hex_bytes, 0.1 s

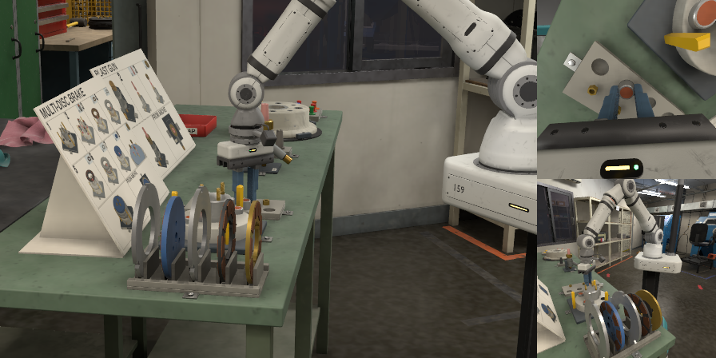R -40 509 1773, 0 100 0, -80 0 -60, 22. Base. Camera 545, 0 25 97, 100 -2 0

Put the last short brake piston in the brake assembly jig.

81180678D800800800FFF800800800
